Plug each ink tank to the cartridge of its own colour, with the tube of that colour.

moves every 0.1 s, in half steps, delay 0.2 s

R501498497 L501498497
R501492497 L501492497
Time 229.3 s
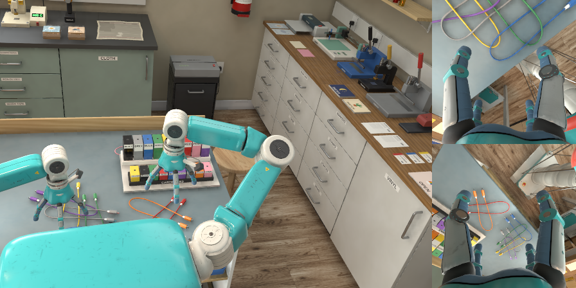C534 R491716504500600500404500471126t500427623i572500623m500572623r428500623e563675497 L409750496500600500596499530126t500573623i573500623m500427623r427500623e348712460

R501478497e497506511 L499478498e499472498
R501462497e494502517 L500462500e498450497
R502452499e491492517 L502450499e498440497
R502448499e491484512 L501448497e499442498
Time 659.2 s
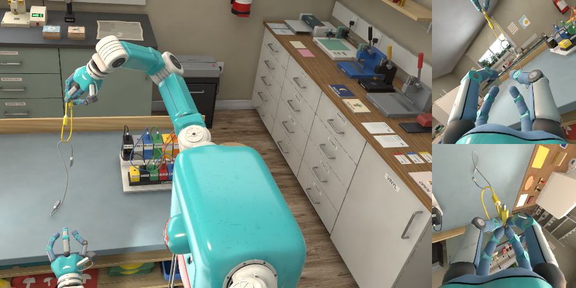C534 R415676534450586509422450538006t500488622i513500623m500508620r493500619e478660584 L423736462469474591595499532030t500522623i522500623m500478623r478500623e477726356

R530586499494496462500
R530586499494496462500
R530584499494498462500
R530584499493498463500
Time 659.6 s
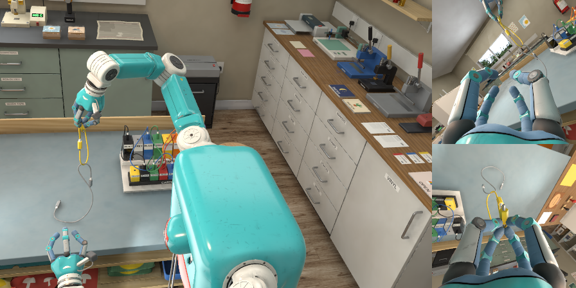C534 R421694534473596505411473538006t500488622i513500623m500508620r493500619e480662585 L423736462469474591595499532030t500522623i522500623m500478623r478500623e477726356

R530586499488496463500
R528584500481496462500
R524570502467498466500
R517552502454500471500
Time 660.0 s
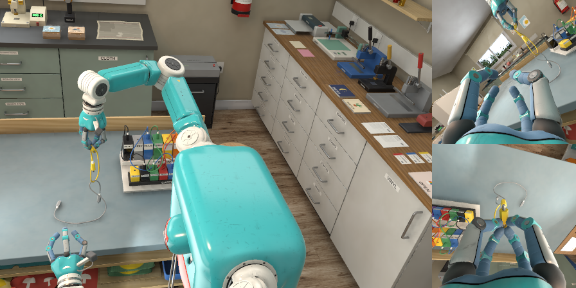C534 R428715533505600492407508536006t500488622i513500623m500508620r493500619e479665586 L423736462469474591595499532030t500522623i522500623m500478623r478500623e477726356

R515540503449500476500
R513534502447500480500
R510530501447502480500
R510530501444502479500
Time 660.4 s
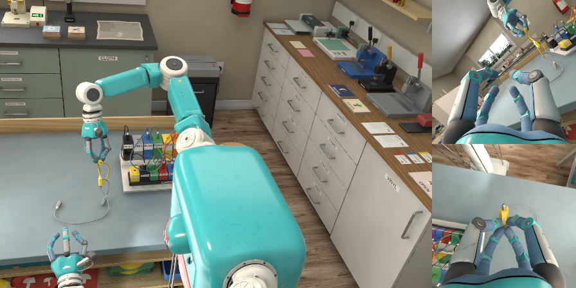C534 R431724533522587456411537528006t500488622i513500623m500508620r493500619e484665588 L423736462469474591595499532030t500522623i522500623m500478623r478500623e477726356

R510530501447502480500
R510528501452502481500
R509520500463500487500
R506514499474500491500e486518499
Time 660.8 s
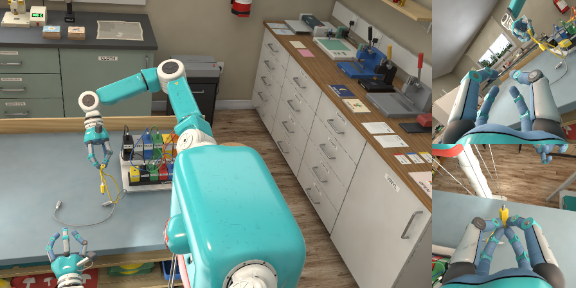C534 R433730533531564430418555513006t500488622i513500623m500508620r493500619e482670588 L423736462469474591595499532030t500522623i522500623m500478623r478500623e477726356

R504506500486500496500
hold
hold
hold
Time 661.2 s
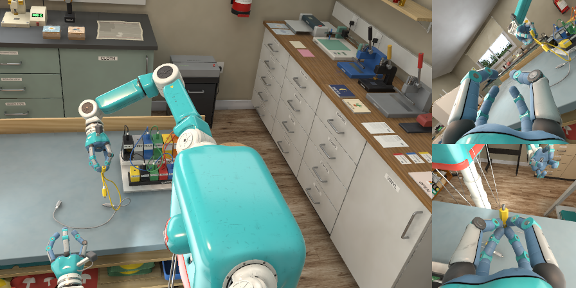C534 R434731533534553422420560506006t500488622i513500623m500508620r493500619e481672588 L423736462469474591595499532030t500522623i522500623m500478623r478500623e477726356

hold
B494500501
B483500501
R508496502500500500500 B472500501
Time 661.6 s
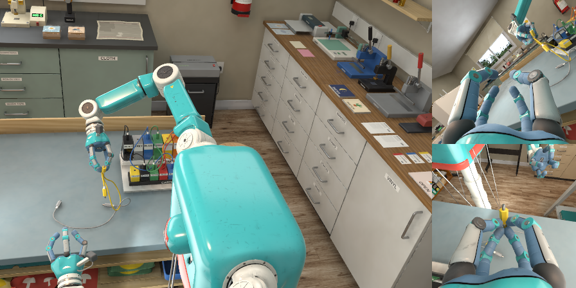C534 R434732533534553422420560506006t500488622i513500623m500508620r493500619e482672589 L423736462469474591595499532030t500522623i522500623m500478623r478500623e478726357

B462500502
R507496501 B452500502
B444500502
B439499502
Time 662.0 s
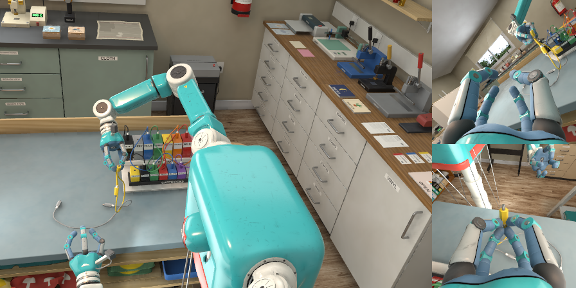C534 R451732537534553422420560506006t500488622i513500623m500508620r493500619e498672593 L439736466469474591595499532030t500522623i522500623m500478623r478500623e494726360

L504496502 B436499503
B435499502
B437500501
B441500501
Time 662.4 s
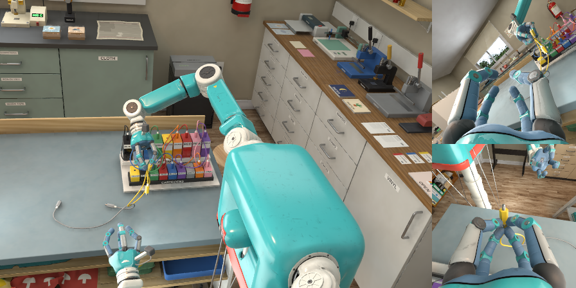C534 R477731543534553422420560506006t500488622i513500623m500508620r493500619e524672599 L466736472468474591595499533030t500522623i522500623m500478623r478500623e520726367

B447500501
B455500501
B466500501
B477500501
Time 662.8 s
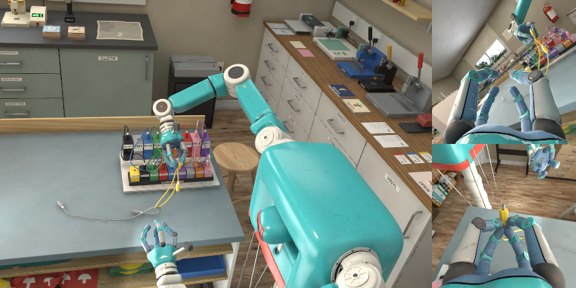C534 R500731548534553422420560506006t500488622i513500623m500508620r493500619e546672604 L489736478468474591595500533030t500522623i522500623m500478623r478500623e543726372

B489500501
hold
hold
hold
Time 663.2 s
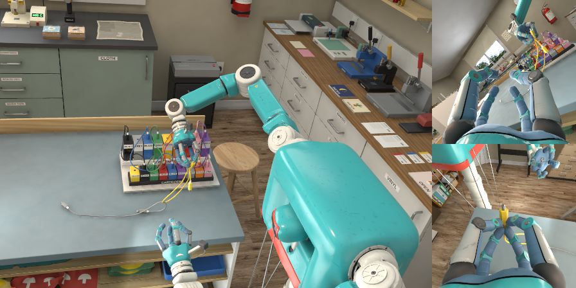C534 R505732549534553423420560506006t500488622i513500623m500508620r493500619e551672606 L494736479468474591594499533030t500522623i522500623m500478623r478500623e549726374

hold
hold
hold
B500500500
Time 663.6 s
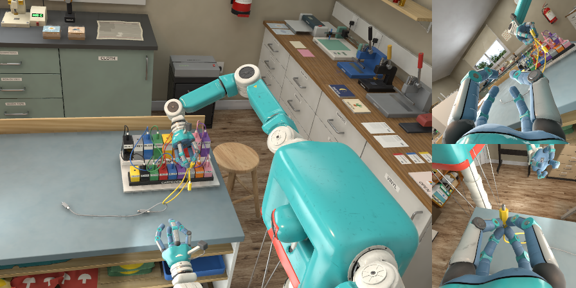C534 R505731549534553423420560505006t500488622i513500623m500508620r493500619e551672606 L494736479468474591594499533030t500522623i522500623m500478623r478500623e549726374

hold
hold
hold
hold
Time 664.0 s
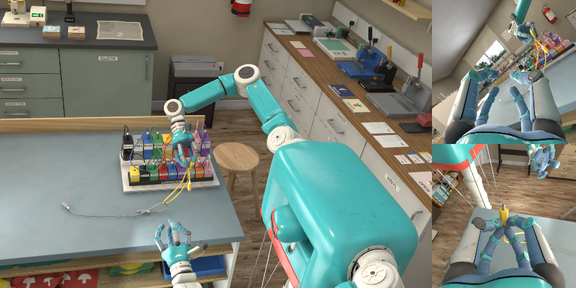C534 R505731549534553423420560505006t500488622i513500623m500508620r493500619e551672606 L494736479468474591594499533030t500522623i522500623m500478623r478500623e549726374

hold
hold
hold
hold
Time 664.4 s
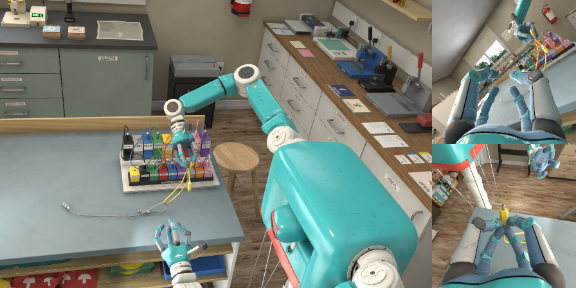C534 R505731549534553423420560505006t500488622i513500623m500508620r493500619e551672606 L494736479468474591594499533030t500522623i522500623m500478623r478500623e549726374

R511510503509500504500
R524524505518500508500
R538534506525500511500
R546536508528500512500
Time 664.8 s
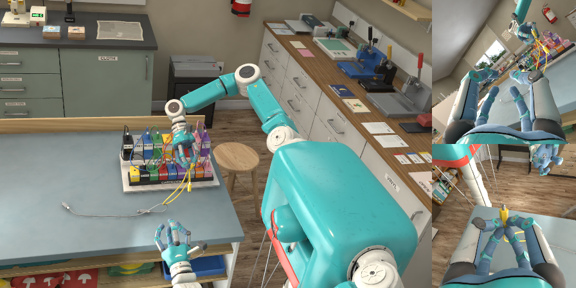C534 R507734550533559426418557509006t500488622i513500623m500508620r493500619e553670606 L494736479468474591594499533030t500522623i522500623m500478623r478500623e549726374

R554528511528500512500
R560520512522500510500
R562514513521500509500
R560510512518500508500
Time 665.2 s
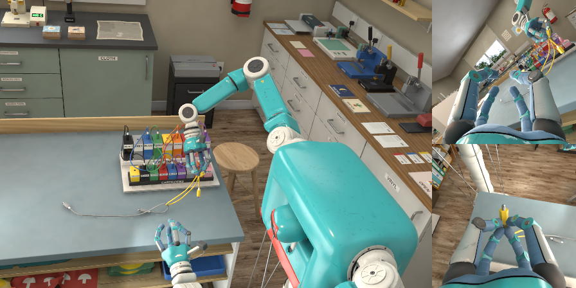C534 R520742553526576441414546520006t500488622i513500623m500508620r493500619e561662606 L494736479468474591594499533030t500522623i522500623m500478623r478500623e549726374

R549506509515500505500
R534502508510500506500
R518500504
hold
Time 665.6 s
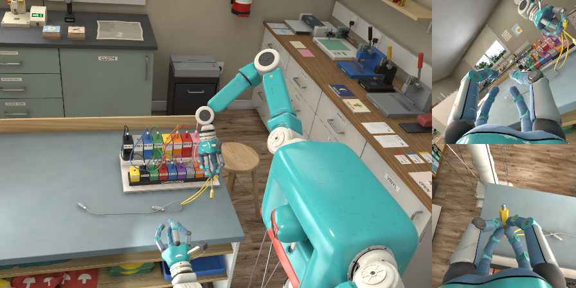C534 R528744555523582448412540525006t500488622i513500623m500508620r493500619e568653604 L494736479468474591594499533030t500522623i522500623m500478623r478500623e549726374

hold
R501498502
R501498502502500499500
hold
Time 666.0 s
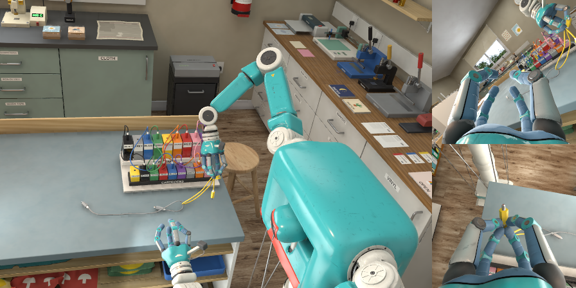C534 R529744555522583448412539525006t500488622i513500623m500508620r493500619e569653603 L494736479468474591594499533030t500522623i522500623m500478623r478500623e549726374

hold
hold
R481494488506500503500
R460492474515502505500
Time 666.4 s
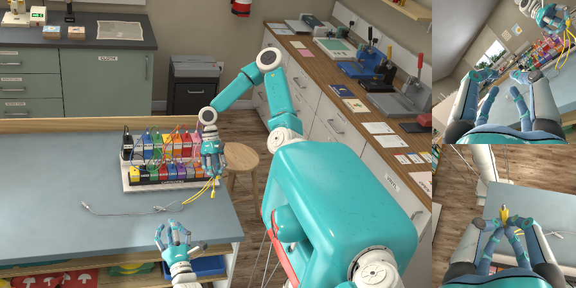C534 R529744555523583449412540525006t500488622i513500623m500508620r493500619e569653603 L494736479468474591594499533030t500522623i522500623m500478623r478500623e549726374

R439490461520506507500
R423488454526506509500
R417488451529506511500
R414488450530508513500
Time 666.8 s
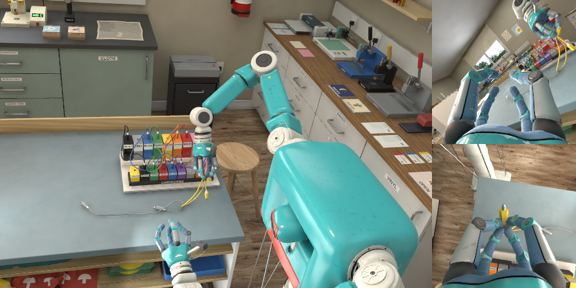C534 R514742546516592464411529534006t500488622i513500623m500508620r493500619e560661605 L494736479468474591594499533030t500522623i522500623m500478623r478500623e549726374

R415494452525510511500e409580482
R413502453522510510500e406574468
R414510454521508509500e405566455
R415518459517506506500
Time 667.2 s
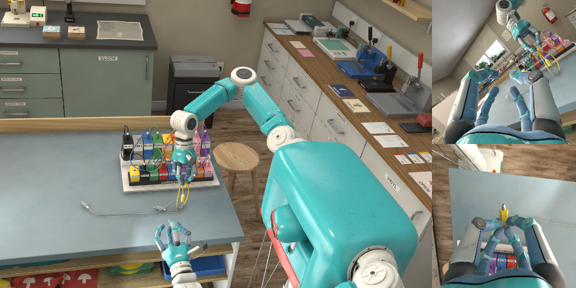C534 R495743536507598481411515544006t500488622i513500623m500508620r493500619e541678602 L494736479468474591594499533030t500522623i522500623m500478623r478500623e549726374

R416522462515506505500
R416526462514506504500
R416526462514506504500
R419528463512504505500
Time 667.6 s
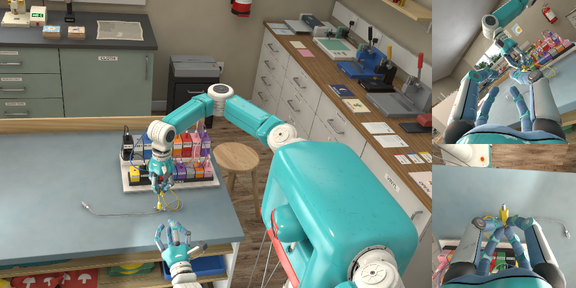C534 R478747529504599491413508548006t500488622i513500623m500508620r493500619e523690589 L494736479468474591594499533030t500522623i522500623m500478623r478500623e549726374

R431540468512504505500
R452554477510504506500
R492568491
R533576506
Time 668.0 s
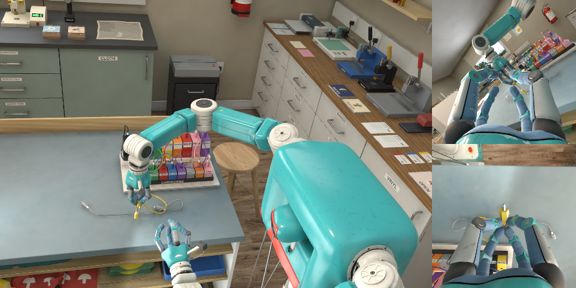C534 R463757522502600500414501552006t500488622i513500623m500508620r493500619e512697575 L494736479468474591594499533030t500522623i522500623m500478623r478500623e549726374

R557574516e524524530
R563564517
R553548512
R536534507
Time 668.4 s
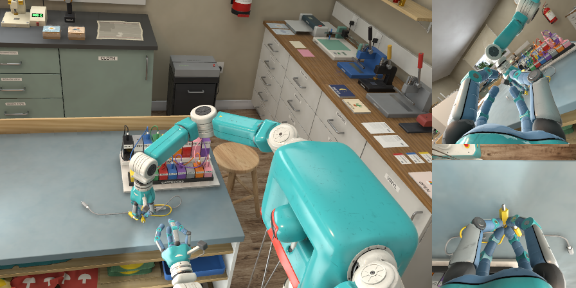C534 R472773524500600500414500552006t500488622i513500623m500508620r493500619e517703579 L494736479468474591594499533030t500522623i522500623m500478623r478500623e549726374

R519518505
hold
hold
hold
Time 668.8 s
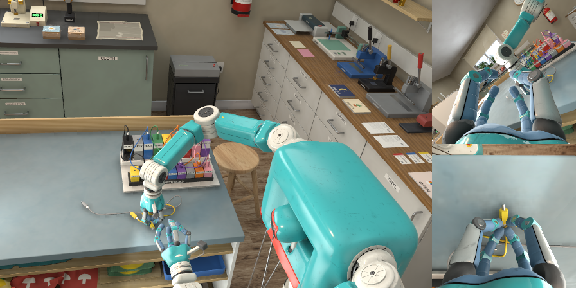C534 R477778525500600500415500552006t500488622i514500623m500508620r493500619e519705581 L494736479468474591594499533030t500522623i522500623m500478623r478500623e549726374

Rt500509495r509500495
R500496500500502500500t500507497i487500493m500494497r506500497
Rt500498499i498500497m500504500r496500501
R500496500t500489501i509500500m500515503r485500503
R500492500t500486501i512500500m500518503r482500503
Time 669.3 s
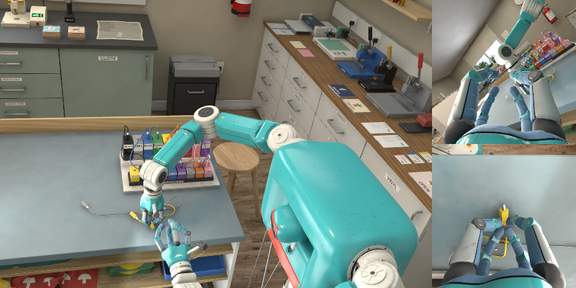C534 R477778525501600500415500553006t500488622i514500623m500508620r493500620e519705581 L494736479468474591594499533030t500522623i522500623m500478623r478500623e549726374

R502478499t500487502i513500502m500516503r484500503
R500462500t500494501i507500501m500508502r491500502
R486440496r497500500
R473426492r499500500
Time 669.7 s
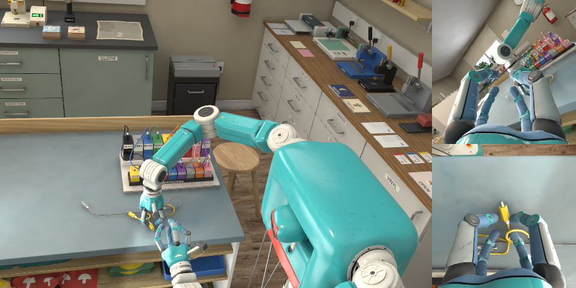C534 R477775525501600500415500553037t500474623i525500623m500525623r476500623e519703582 L494736479468474591594499533030t500522623i522500623m500478623r478500623e549726374

R462430489t500501500m500499500
R459444489
R466458492
R479472496
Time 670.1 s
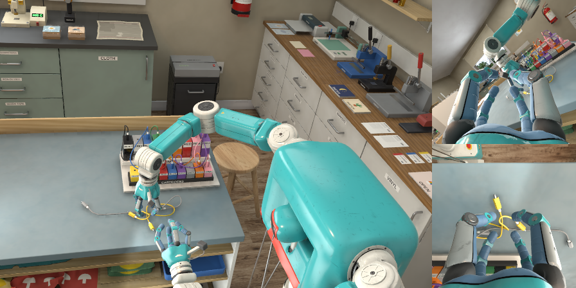C534 R470761523500600500415500553039t500474623i526500623m500526624r474500623e515698578 L494736479468474591594499533030t500522623i522500623m500478623r478500623e549726374

R492484498
hold
R500496500
hold
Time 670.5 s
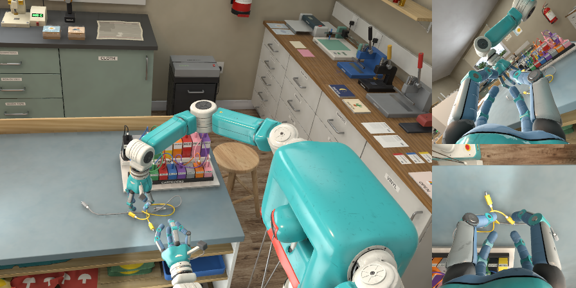C534 R466757522501600500415501553038t500474623i526500623m500526624r474500623e514697577 L494736479468474591594499533030t500522623i522500623m500478623r478500623e549726374

R502498499501498502500t500501500i499500500m500498500r501500500
R503498501501486502500t500505498i494500498m500493497r506500498
R502500503500472500500t500501500i498500500m500499500r502500500
R500502504499456498500m500501500
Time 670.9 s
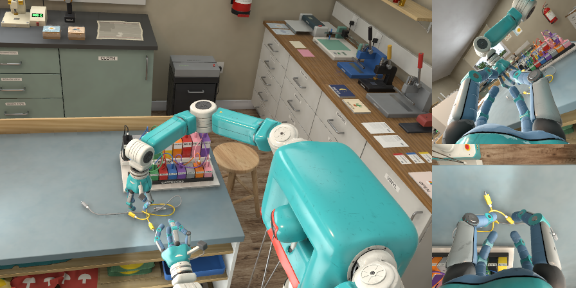C534 R466757522500600501414500551036t500475623i526500623m500525624r474500623e514697577 L494736479468474591594499533030t500522623i522500623m500478623r478500623e549726374

R500502504500440500500
R500502504500430500500
R500502504500428500500e502494503
R500504504500430500500
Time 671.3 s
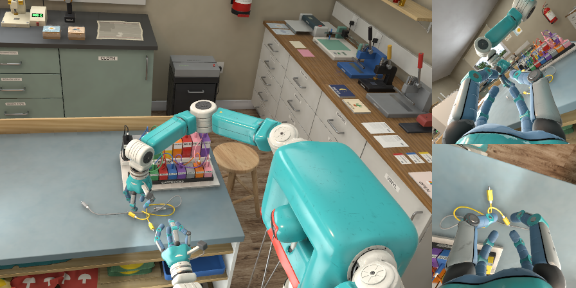C534 R465757523500600501400500509035t500476623i524500623m500524623r476500623e514697577 L494736479468474591594499533030t500522623i522500623m500478623r478500623e549726374

R500502504500430500500
R501504506500428500500
R501504506500428500500
R500502504500430500500
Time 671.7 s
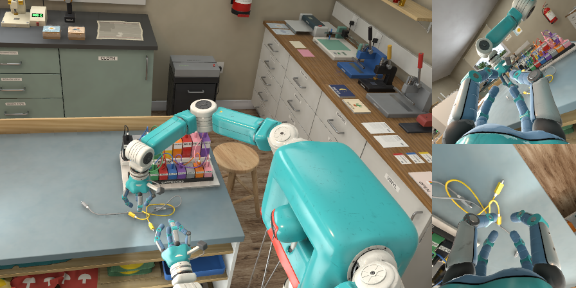C534 R465759524500600501407500463035t500476623i524500623m500524623r476500623e514696577 L494736479468474591594499533030t500522623i522500623m500478623r478500623e549726374

R500502504500428500500
R500502504499428498500
R500504504499430498500e501496502
R502504503500428500500
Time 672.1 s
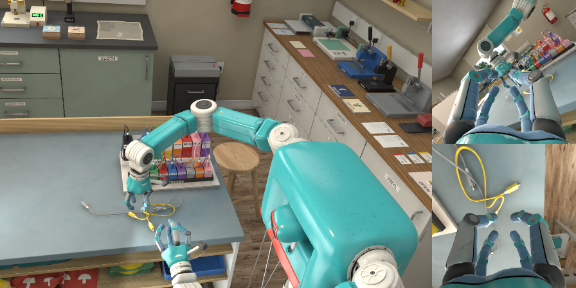C534 R465760525500600500439500421035t500476623i524500623m500524623r476500623e514697578 L494736479468474591594499533030t500522623i522500623m500478623r478500623e549726374

R500502504501428502500
R500502504500428500500
R500502504500430500500
R500504504500430500500
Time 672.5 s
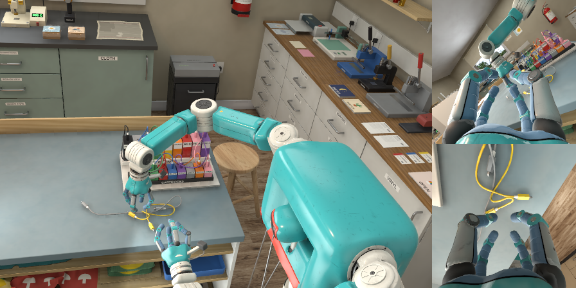C534 R464761526500600501489500401035t500476623i524500623m500524623r476500623e514696578 L494736479468474591594499533030t500522623i522500623m500478623r478500623e549726374

R500504504500428500500
R500502504500428500500
R502502503500428500500e501496502
R500502504500428500500
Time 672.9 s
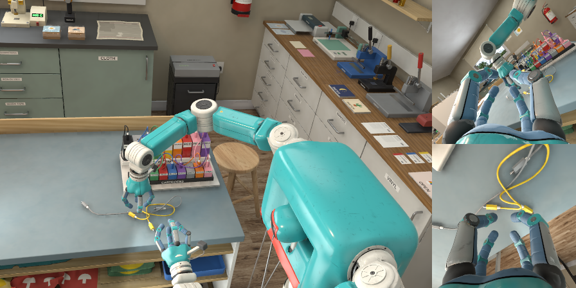C534 R464763527500600500547500412035t500476623i524500623m500524623r476500623e515697578 L494736479468474591594499533030t500522623i522500623m500478623r478500623e549726374

R500502504500428500500
R500504504500428500500
R500504504500428500500
R500502504500428500500
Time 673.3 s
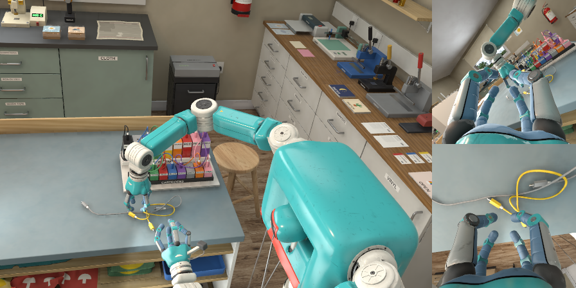C534 R464764528500600500582500443035t500476623i524500623m500524623r476500623e515696578 L494736479468474591594499533030t500522623i522500623m500478623r478500623e549726374

R500502504500430500500e502492503
R501502506500436500500
R500500504500444500500
R502502503500458500500
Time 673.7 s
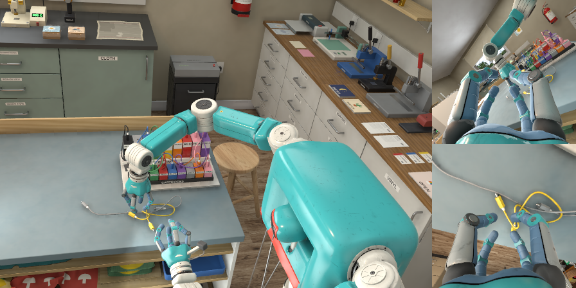C534 R464765529500600500600501492035t500476623i524500623m500524623r476500623e515695578 L494736479468474591594499533030t500522623i522500623m500478623r478500623e549726374

R501500502500474500500
R503498501500486500500
hold
hold
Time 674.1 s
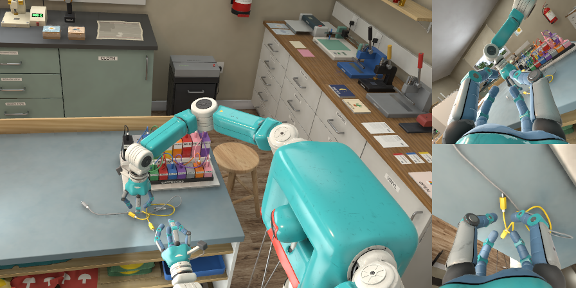C534 R464766529500600500598500520035t500476623i524500623m500524623r476500623e515696579 L494736479468474591594499533030t500522623i522500623m500478623r478500623e549726374

hold
R499514503494500497500
R498530504489498493500
R499546503488498491500
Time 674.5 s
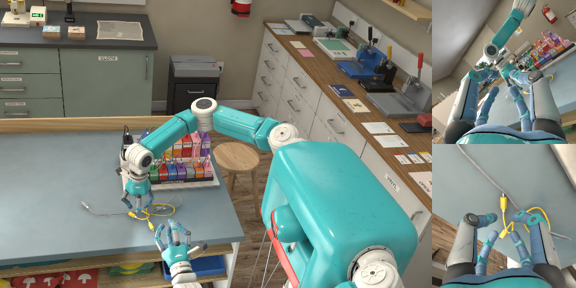C534 R464767529501600499598500521035t500476623i524500623m500524623r476500623e515697579 L494736479468474591594499533030t500522623i522500623m500478623r478500623e549726374

R500552500489498493500
R500544500
R501530502
R501514502
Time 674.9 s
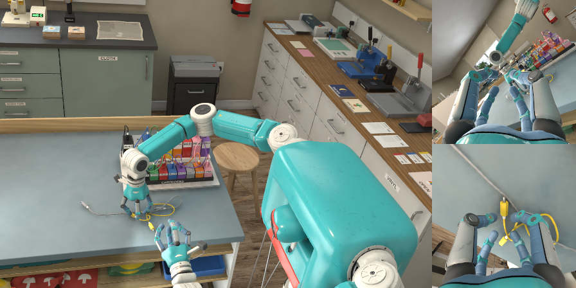C534 R463776529506599492597496522035t500476623i524500623m500524623r476500623e515703577 L494736479468474591594499533030t500522623i522500623m500478623r478500623e549726374

R503502501
hold
Ri501500501
hold
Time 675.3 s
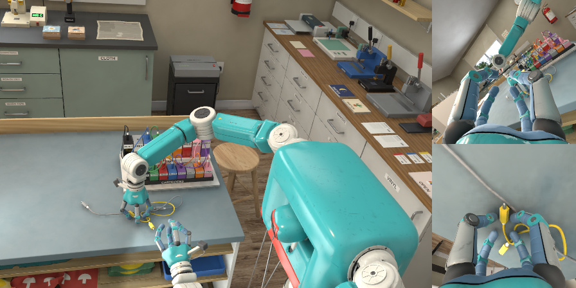C534 R463779529506599492597496522035t500476623i523500623m500524623r476500623e515704577 L494736479468474591594499533030t500522623i522500623m500478623r478500623e549726374

Ri502500501
R499500503497506499500
R496498505496512500500t500505500i497500501m500495500r505500500
R496498505t500512500i489500501m500488500r512500500
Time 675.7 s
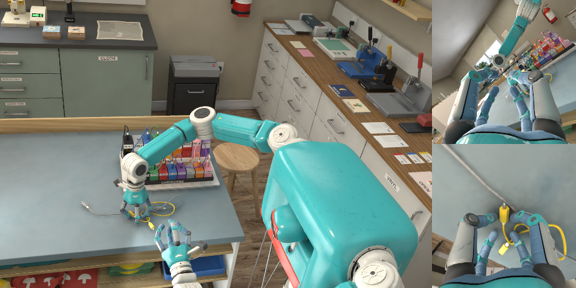C534 R463779529506599492597496522035t500476623i523500623m500524623r476500623e515704577 L494736479468474591594499533030t500522623i522500623m500478623r478500623e549726374

hold
Rt500504498i494500498m500493498r506500498
Rt500510495i486500493m500486493r512500494
Rt500515493i480500490m500483491r517500491
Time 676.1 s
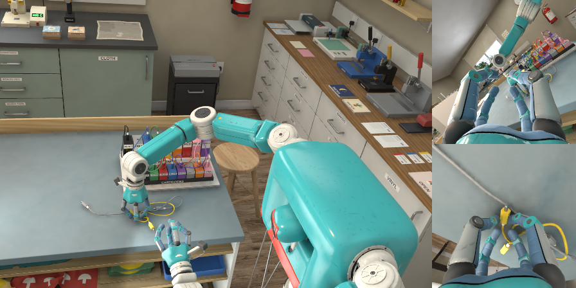C534 R462779530505599490598497517019t500484624i517500624m500516624r486500623e515704577 L494736479468474591594499533030t500522623i522500623m500478623r478500623e549726374

Rr514500493
Rt500511495i485500493m500494497r506500497
Rt500507497i491500496m500500501r500500501
hold
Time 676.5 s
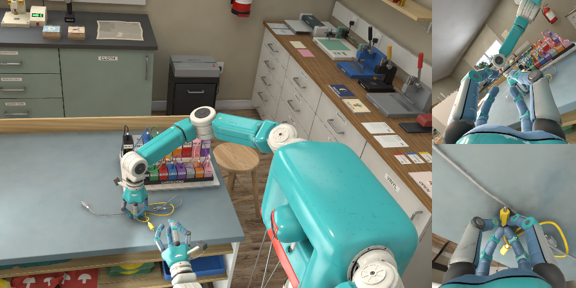C534 R462779530505599490598497517007t500486623i515500623m500507619r494500619e516704577 L494736479468474591594499533030t500522623i522500623m500478623r478500623e549726374

hold
R503476501
R503450501500502500500
R501424502503512501500t500506497i491500496m500497498r503500498
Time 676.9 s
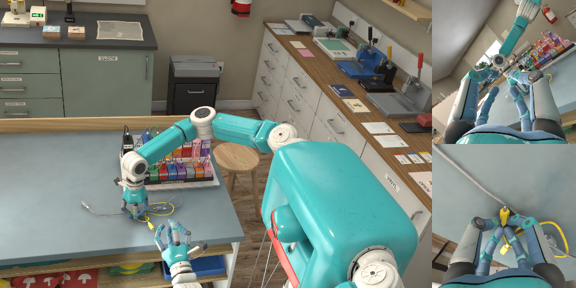C534 R462778530505599490598497517009t500486624i515500623m500508621r493500621e516703578 L494736479468474591594499533030t500522623i522500623m500478623r478500623e549726374

R504414502504524500500t500506497i489500495m500496498r504500497
R502414503507538501500t500507496i488500494m500495497r505500497e498452508
R501424506510548501500t500508496i487500493m500494496r506500496
R502428508510554501500t500505498i490500496m500498499r502500499
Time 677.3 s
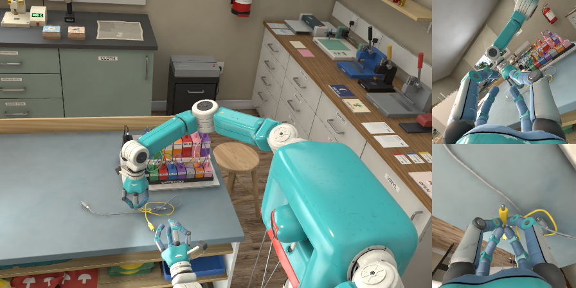C534 R462763531504600491600497504006t500488622i514500623m500507620r493500620e516694581 L494736479468474591594499533030t500522623i522500623m500478623r478500623e549726374

R504428507509554504500t500504499i492500497m500499500r501500500
R507428508506554506500i492500496
R508432507505554509500i492500496m500499500r501500500
R509432508502554512500t500503498i493500497m500499500r500500499
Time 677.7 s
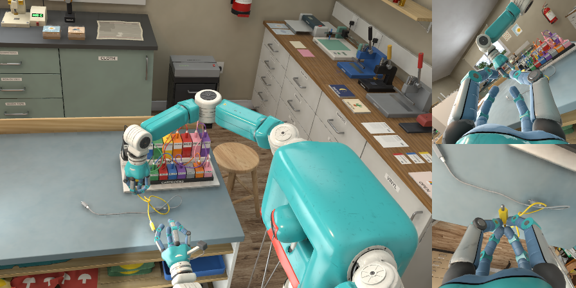C534 R463745532498600498592501461006t500489623i514500623m500508620r493500621e517686583 L494736479468474591594499533030t500522623i522500623m500478623r478500623e549726374

R511432507499554514500t500502498i494500497m500501500r499500500
R514432508497552515500t500502499
R514434508495552515500
R514432508491552517500t500503499i493500497m500499500r501500500
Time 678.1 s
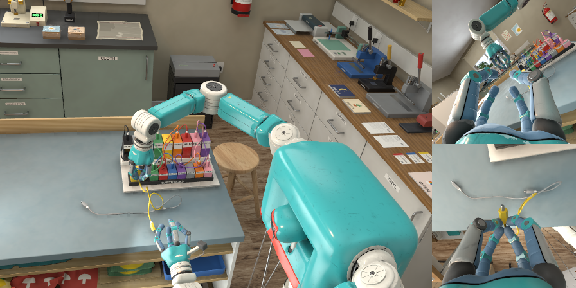C534 R464733534489599501572508431007t500488622i514500623m500509621r492500621e521679587 L494736479468474591594499533030t500522623i522500623m500478623r478500623e549726374

R514432508491552517500m500498499r502500499e528462521
R514434508491552517500e526464517
R514434508489552518500m500499500r501500500e525472516
R514434508487550517500
